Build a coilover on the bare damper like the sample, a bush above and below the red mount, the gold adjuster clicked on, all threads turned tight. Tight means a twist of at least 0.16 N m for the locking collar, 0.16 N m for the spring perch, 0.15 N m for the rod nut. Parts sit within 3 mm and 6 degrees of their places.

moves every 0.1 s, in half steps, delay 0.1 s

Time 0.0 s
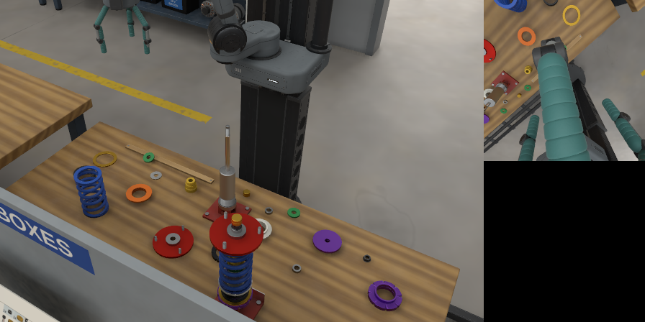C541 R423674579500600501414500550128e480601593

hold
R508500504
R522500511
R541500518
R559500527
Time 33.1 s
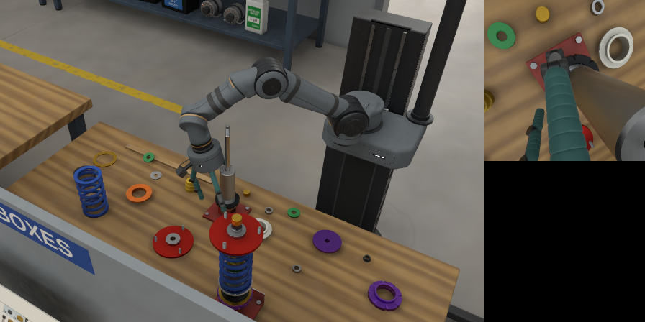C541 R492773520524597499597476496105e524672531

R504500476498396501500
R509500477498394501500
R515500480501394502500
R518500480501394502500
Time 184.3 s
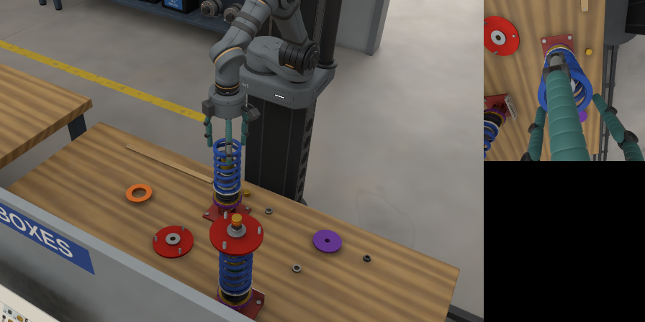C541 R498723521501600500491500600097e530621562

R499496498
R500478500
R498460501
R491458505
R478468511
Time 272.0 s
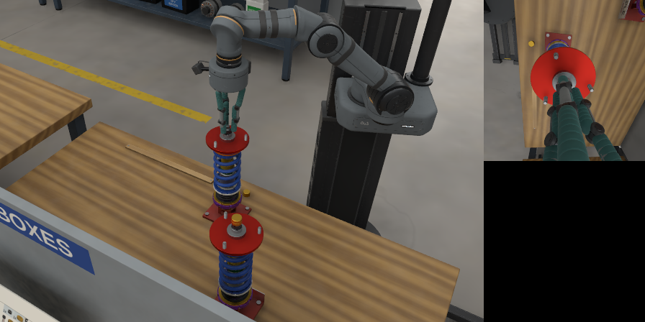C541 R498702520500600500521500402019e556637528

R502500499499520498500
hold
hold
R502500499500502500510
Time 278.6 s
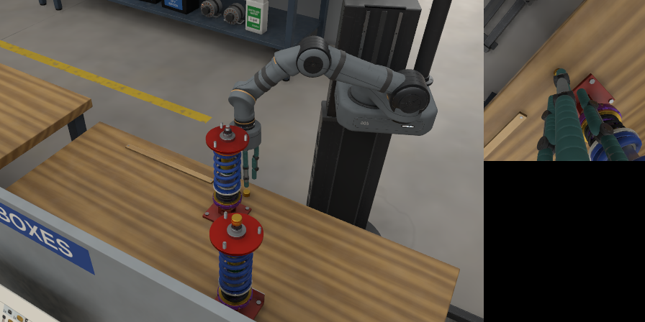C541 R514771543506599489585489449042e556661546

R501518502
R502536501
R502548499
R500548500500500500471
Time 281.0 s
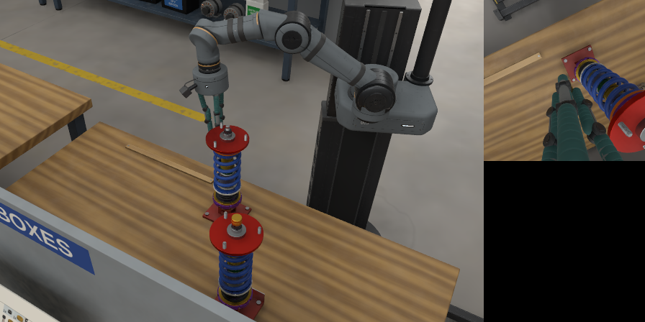C541 R487721549509599492598490485023e539642547

R484402465500482500500
R504410451500482500500
R521420440499484498500
R537432430499488498500
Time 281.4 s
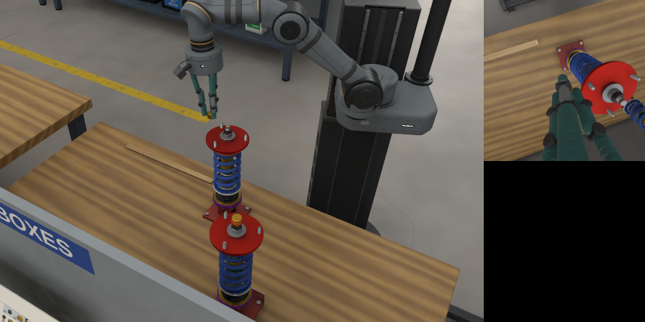C541 R487701539510599494599490497023e538634542

R547446427498492499500e534478466
R546462438498494499500
R538476455499496498500
R519490478
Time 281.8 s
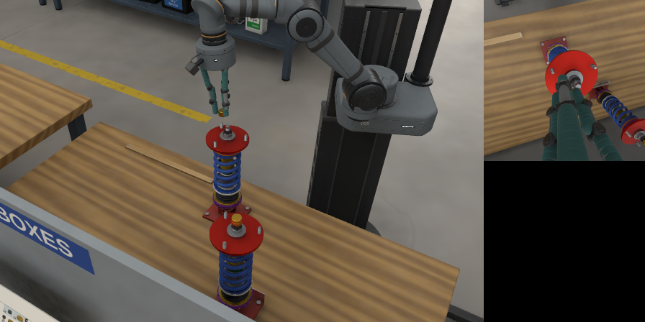C541 R496692526510599494599490502023e546630536

R506498492
hold
hold
R504510484502500501500
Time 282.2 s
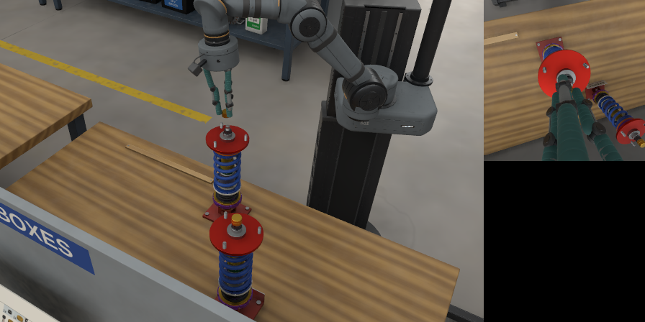C541 R497692525511599494599489502023e546630536

R509518471
R509518471504500501500
R505514486
R499514498
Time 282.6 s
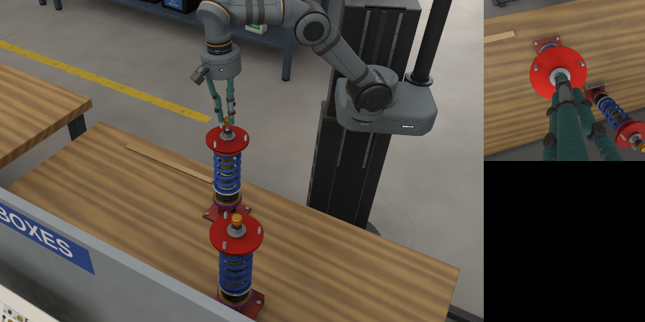C541 R498695520511599496599490502023e548631532

R498516501
R499516498
R499516498
R500516500
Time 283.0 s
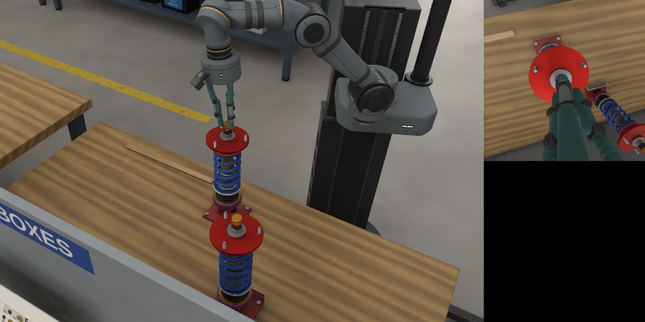C541 R498699520510599496599490502023e548632532

R500518500
R500520500
hold
hold
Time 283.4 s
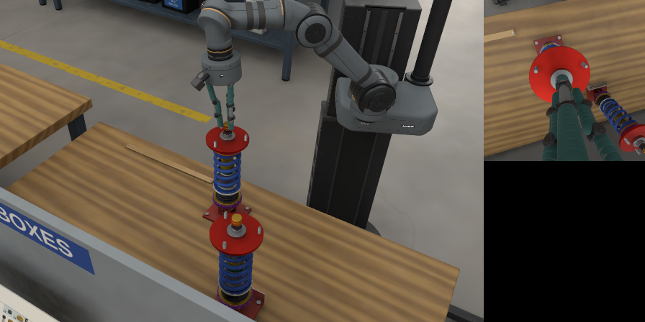C541 R498699521509599496600491502023e549632531

R502512499
R502506499
R502500499
R502494499
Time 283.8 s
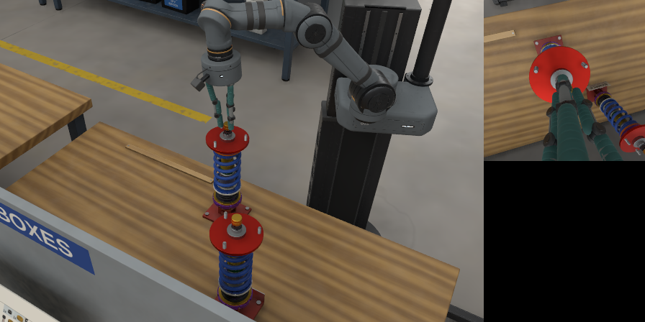C541 R498699521510599496600490502023e549632531

hold
hold
R502494499500500500515
hold
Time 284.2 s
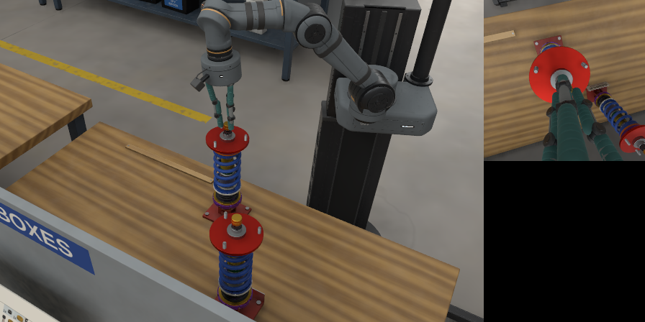C541 R498699521510599497600490502023e549632531

hold
hold
hold
hold
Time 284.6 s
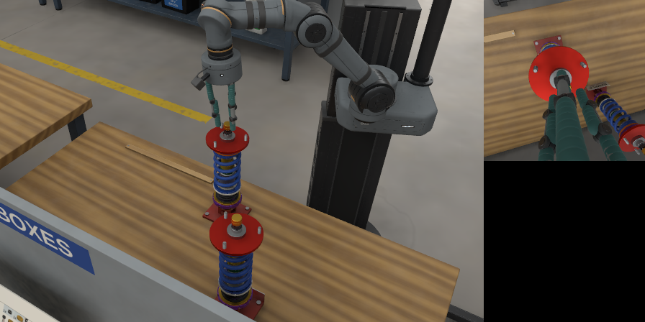C541 R498698520510599496600490502038e549632531

R500496500
R500476500
R500454500500498500537
R507450496
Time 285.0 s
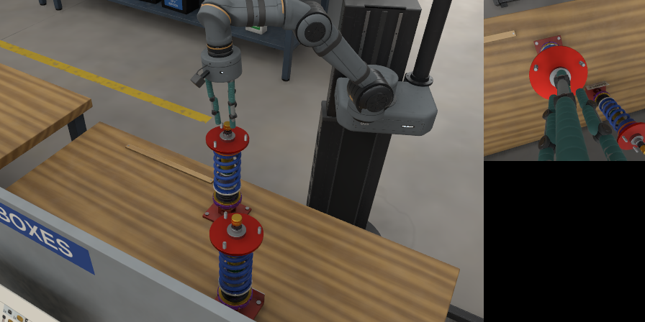C541 R498693520510599497600490502038e548630532

R519460487501496502500
R543474466501488504500
R566480445502480506500
R580482435503476510500
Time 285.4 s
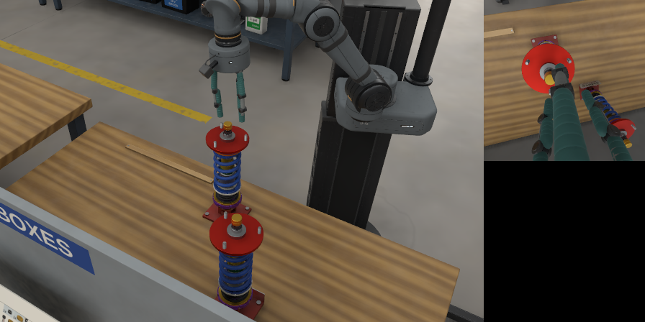C541 R506686514507600498599493511068e557626529

R582484437503476510500
R569486447502482508500
R551490459502486506500
R526494481
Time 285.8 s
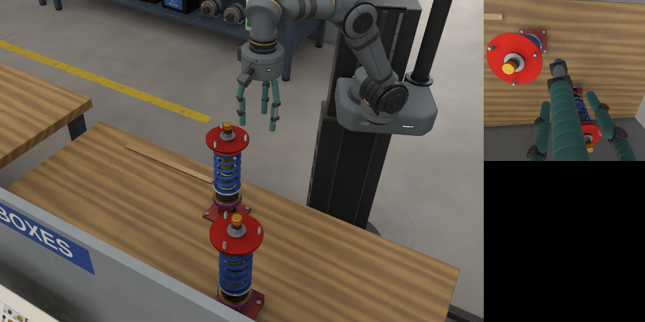C541 R521683502500600500597500525075e575621524

R509498494
hold
hold
R500500500500498500500
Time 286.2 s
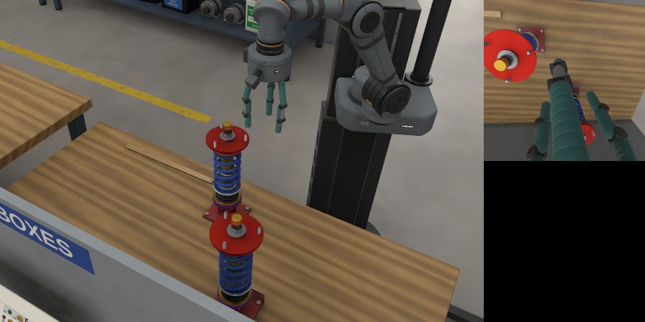C541 R522683501500600500597500525075e576621523

R500500500
hold
hold
hold
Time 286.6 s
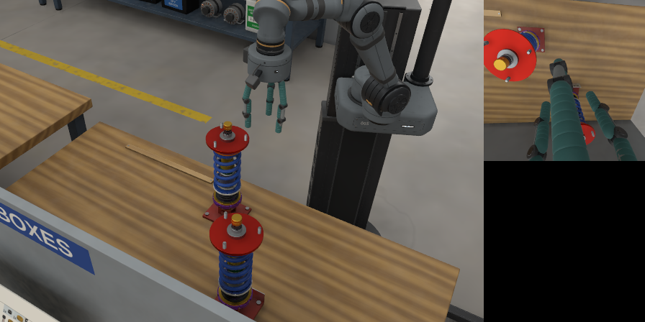C541 R522683501500600500596500526075e576621523

hold
hold
hold
hold
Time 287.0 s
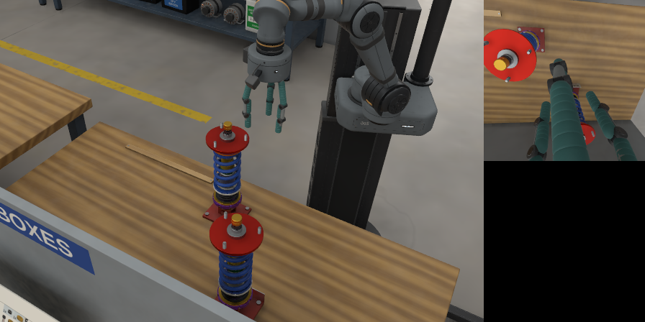C541 R522683501500600500596500526075e576621523

hold
hold
hold
hold
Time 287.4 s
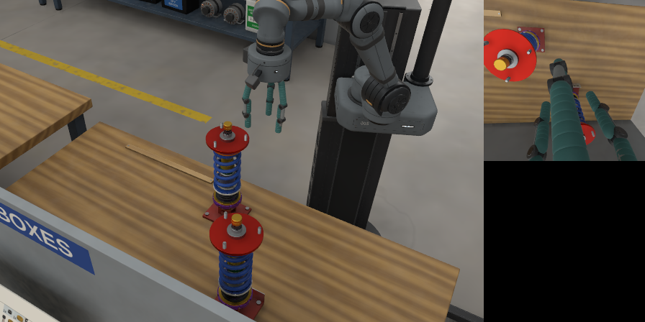C541 R522683501500600500596500526075e576621523

done
